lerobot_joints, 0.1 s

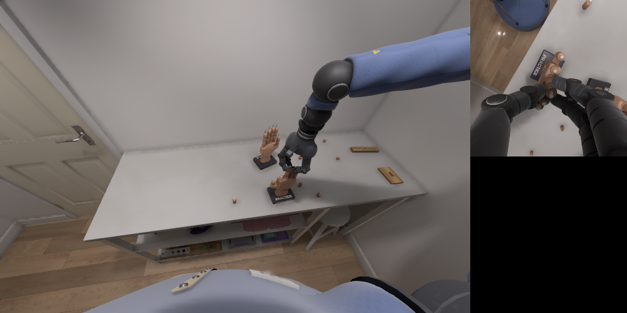R joints 120 45 -120 137 -69 7 137, 542 -217 1091, 2 2 -100, 76 64 2, 6, tips 0 -15 177, 15 14 178, -15 13 179. Torso joints 795. Base. Camera 135 -4 1609, 67 3 -75, 4 -100 0
{"j1.pos": 119.8, "j2.pos": 45.5, "j3.pos": -120.2, "j4.pos": 136.6, "j5.pos": -69.0, "j6.pos": 7.2, "j7.pos": 137.1, "grip.pos": 4, "thumb_x.pos": 0.0, "thumb_y.pos": -15.3, "thumb_z.pos": 176.9, "index_x.pos": 15.2, "index_y.pos": 13.9, "index_z.pos": 178.3, "middle_x.pos": -15.2, "middle_y.pos": 13.1, "middle_z.pos": 179.0, "t1.pos": 794.9, "forward.pos": 0.0, "left.pos": 0.0, "turn_left.pos": 0.0}

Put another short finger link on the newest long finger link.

{"j1.pos": 119.4, "j2.pos": 45.4, "j3.pos": -120.3, "j4.pos": 136.5, "j5.pos": -68.9, "j6.pos": 6.8, "j7.pos": 137.1, "grip.pos": 0, "thumb_x.pos": 0.0, "thumb_y.pos": -11.3, "thumb_z.pos": 175.9, "index_x.pos": 15.2, "index_y.pos": 11.0, "index_z.pos": 177.3, "middle_x.pos": -15.2, "middle_y.pos": 8.2, "middle_z.pos": 177.2, "t1.pos": 794.9, "forward.pos": 0.0, "left.pos": 0.0, "turn_left.pos": 0.0}
